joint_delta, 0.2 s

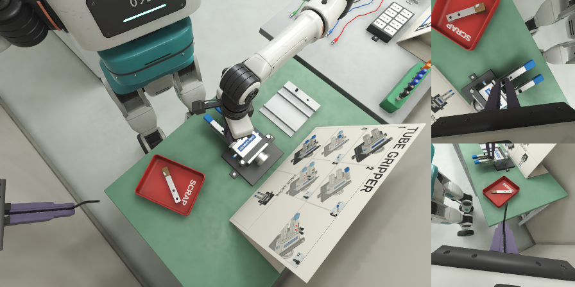R joints 78 91 -75 103 -58 77 -64, 404 -364 141, 16 55 -82, 96 -28 0, 4. L joints 94 28 -97 107 -89 84 -23, 410 79 65, 0 0 -100, -98 20 0, 13. Torso joints 353. Base. Camera 605 -102 703, -28 20 -94, 51 86 3

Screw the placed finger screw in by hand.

R498500498500500497498496 L503498493498502495764500 T502 B500500500
